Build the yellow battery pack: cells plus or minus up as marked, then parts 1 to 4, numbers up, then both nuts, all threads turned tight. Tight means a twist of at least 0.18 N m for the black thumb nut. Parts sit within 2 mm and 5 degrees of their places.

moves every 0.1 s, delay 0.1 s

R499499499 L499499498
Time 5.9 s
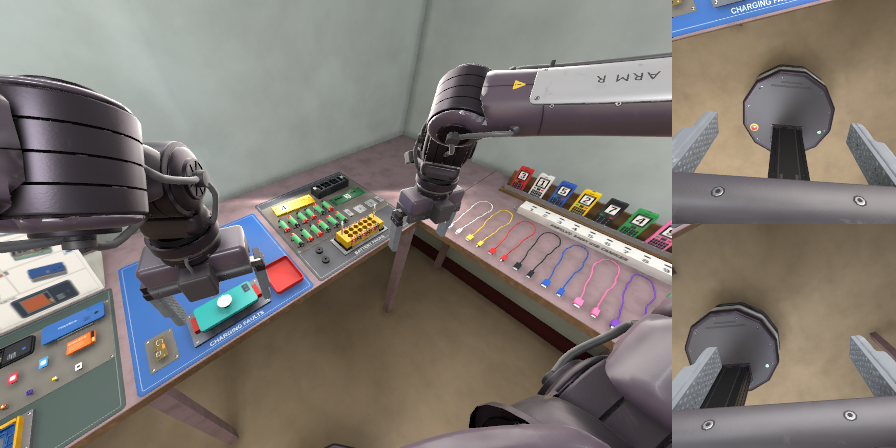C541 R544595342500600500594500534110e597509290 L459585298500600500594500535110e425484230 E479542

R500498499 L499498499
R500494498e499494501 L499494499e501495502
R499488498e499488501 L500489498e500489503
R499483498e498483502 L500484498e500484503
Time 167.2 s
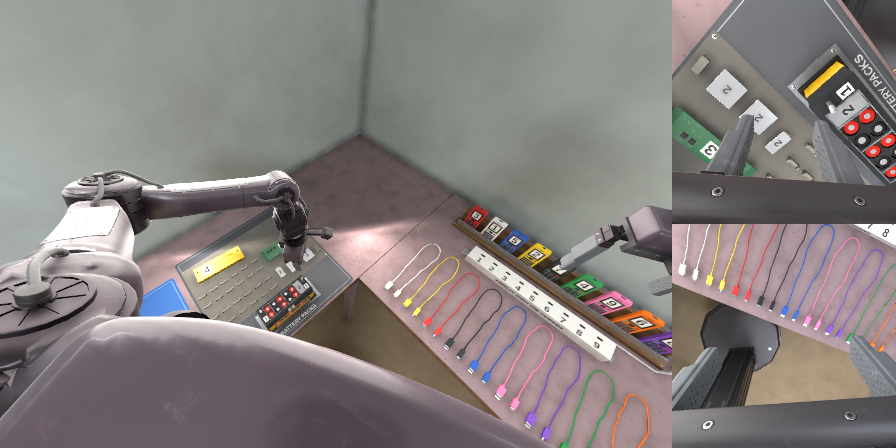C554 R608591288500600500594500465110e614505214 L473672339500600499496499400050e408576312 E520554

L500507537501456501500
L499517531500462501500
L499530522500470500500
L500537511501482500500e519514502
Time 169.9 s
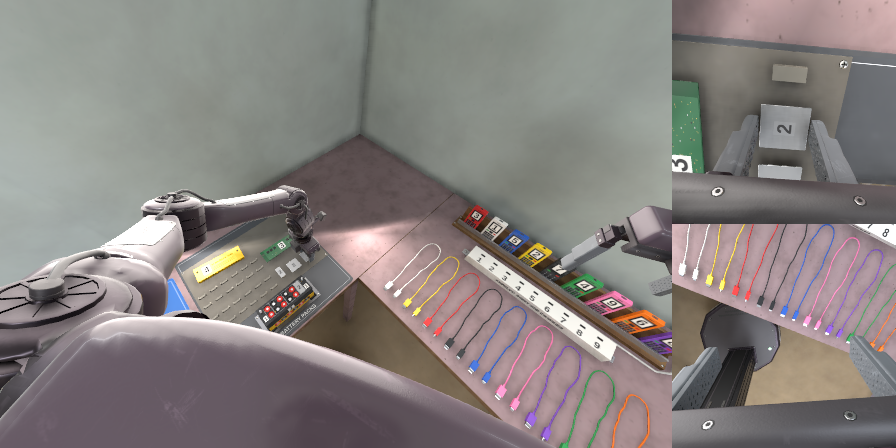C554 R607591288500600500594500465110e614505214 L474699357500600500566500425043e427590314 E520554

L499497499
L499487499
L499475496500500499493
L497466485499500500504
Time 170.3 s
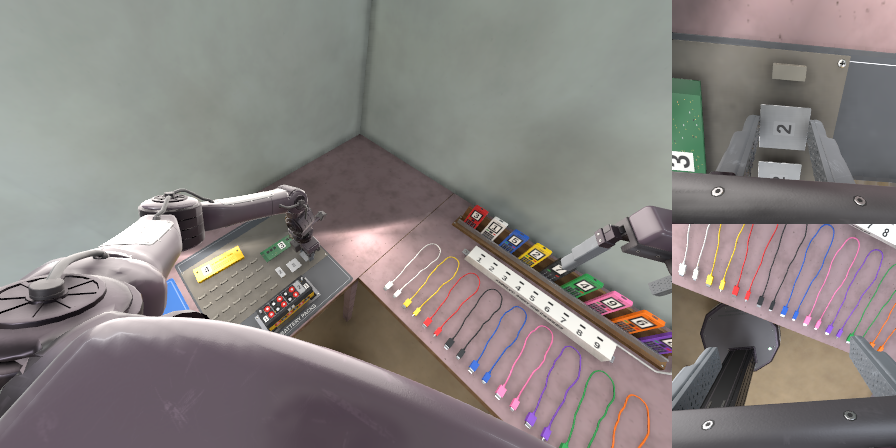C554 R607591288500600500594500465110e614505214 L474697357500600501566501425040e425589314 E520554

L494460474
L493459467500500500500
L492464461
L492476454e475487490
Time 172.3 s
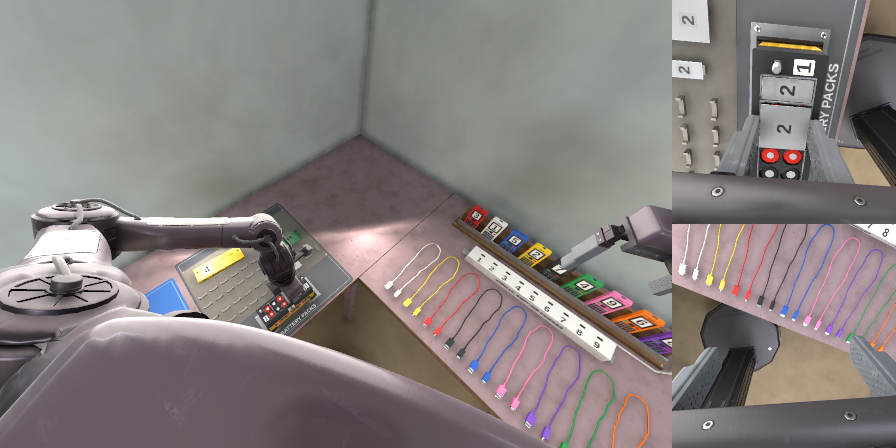C554 R608591288500600500594500465110e614505215 L466681315500600500566500425040e399581302 E520554

hold
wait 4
L500500499500499500510
hold
hold
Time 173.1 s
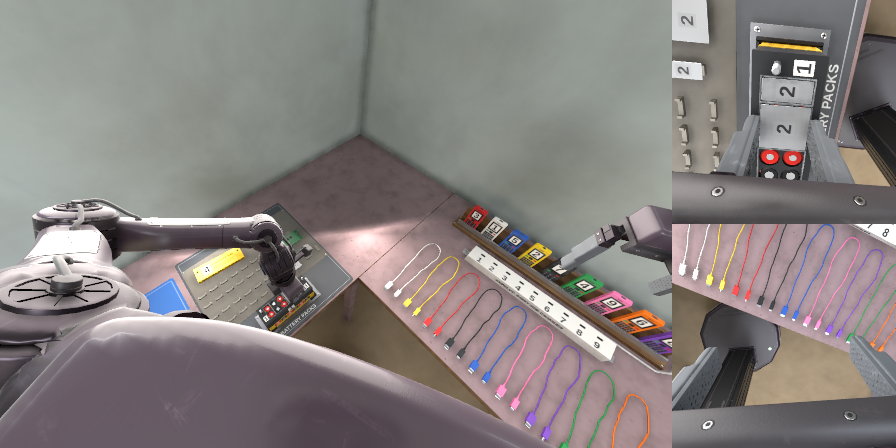C554 R608591288500600500594500465110e614505215 L466682315500600500567500426040e399581302 E520554

hold
hold
hold
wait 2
L499487499
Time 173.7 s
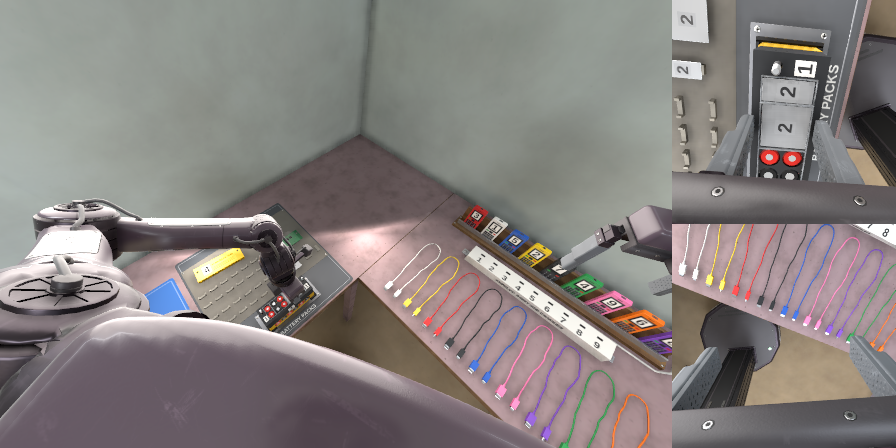C554 R608591288500600500594500465110e614505215 L466682315500600500567500426050e399581302 E520554

L499475502
L498476515
L497485529
L495500541
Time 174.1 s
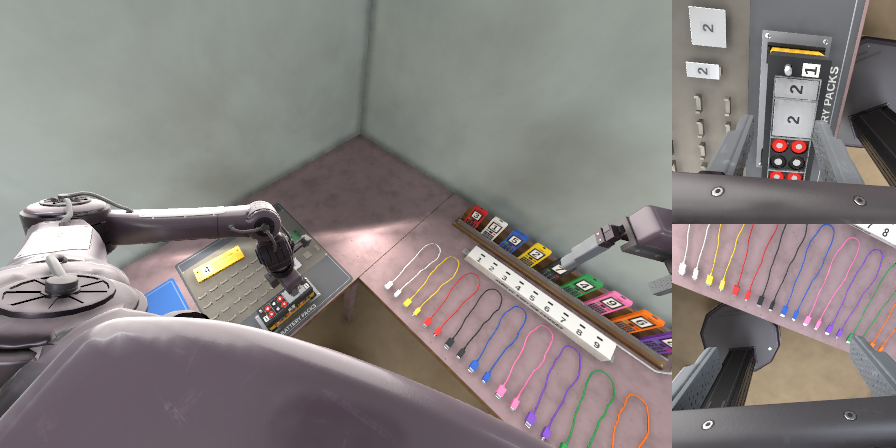C554 R608591288500600500594500465110e614505215 L465673322500600500567500426050e398578304 E520554

L495513547
L495520548e517505513
L495523545
L496529531
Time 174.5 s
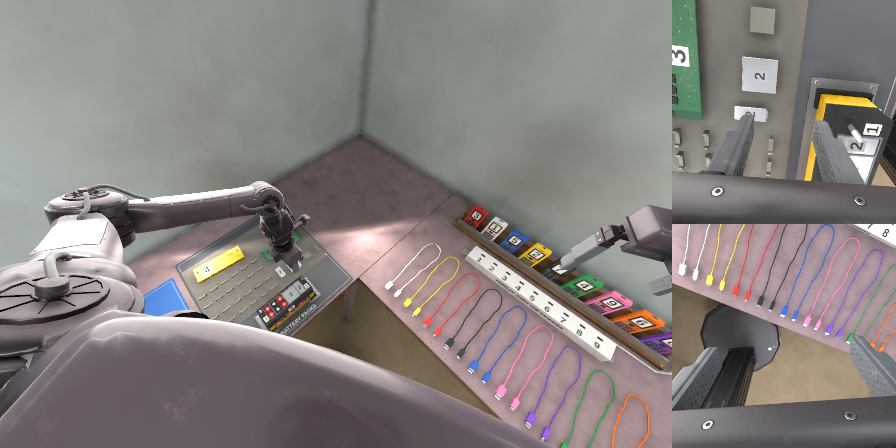C554 R608591288500600500594500465110e614505214 L464680340500600499567500426050e403579307 E520554

L497533515
L498528504
L499519499
L500509499
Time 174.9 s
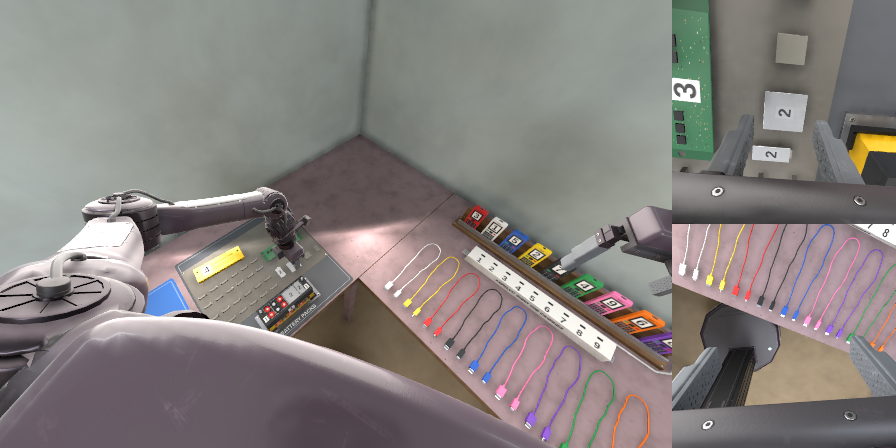C554 R607591288500600500594500465110e614505214 L463692347500600499567500426050e410585309 E520554

hold
hold
L500505499
L500511499500501500500
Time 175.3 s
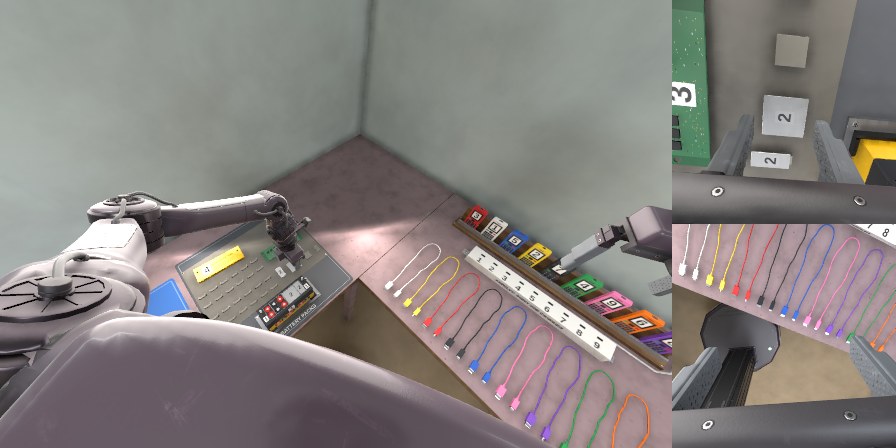C554 R608591288500600500594500465110e614505214 L463694347500600500567500426050e411586309 E520554

L500512499
L500509499
L500505499
hold
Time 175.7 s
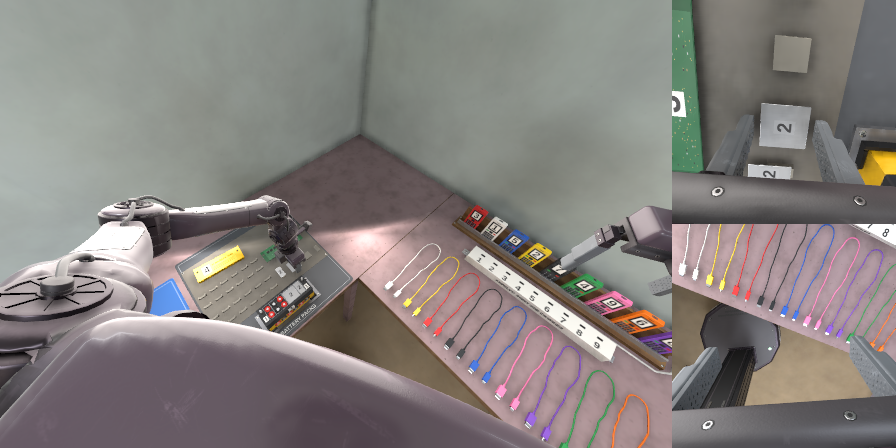C554 R608591288500600500594500465110e614505214 L463699347500600500566500425050e413588309 E520554

hold
hold
L499499499500500499493
hold
hold
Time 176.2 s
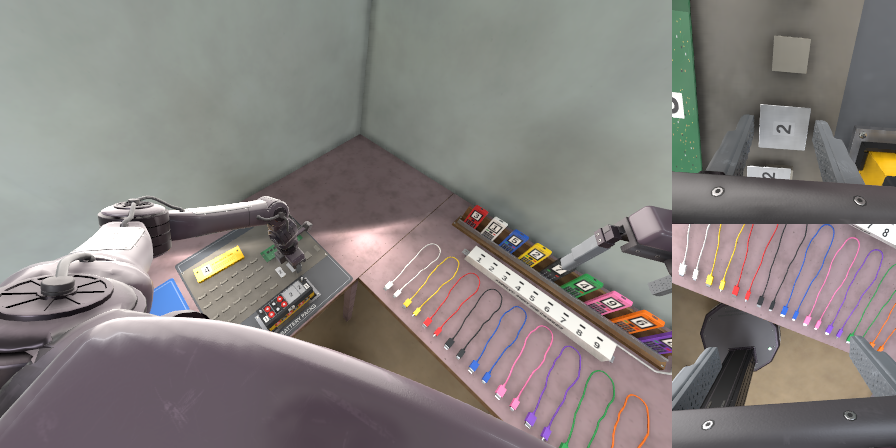C554 R608591288500600500594500465110e614505214 L463699347501600500566499425047e413588309 E520554

hold
L500499499501500501493
hold
L500499499500500500500
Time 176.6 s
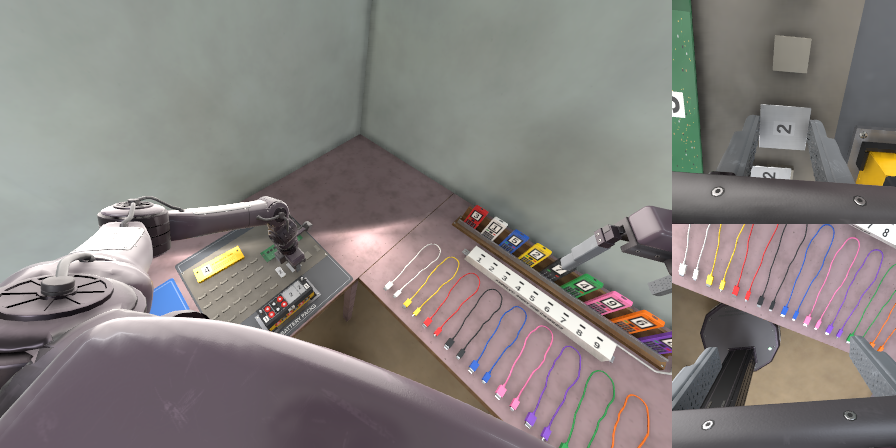C554 R608591288500600500594500465110e614505214 L463699347500600500566500425040e413588309 E520554

hold
L500494499500500500493
L500484499500500500504
L499473494
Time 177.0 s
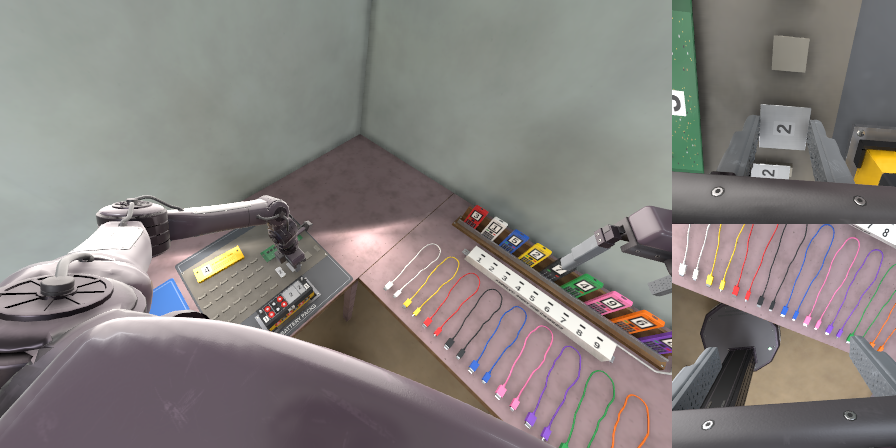C554 R608591288500600500594500465110e614505214 L463697347500600500566500425040e413588309 E520554

L498465485
L496462476
L495463469
L495471462
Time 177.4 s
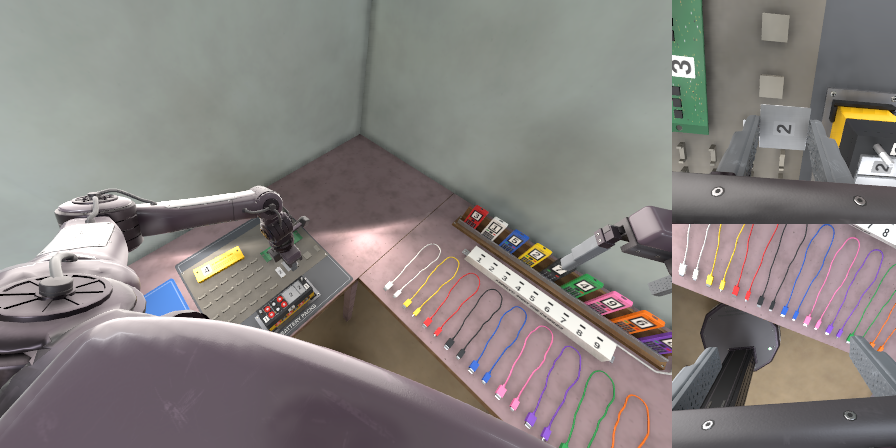C554 R608591288500600500594500465110e614505214 L462680337500600501566500425040e402580305 E520554

L494483456e482487489
L494493453e484489489
L494498452
L495502456
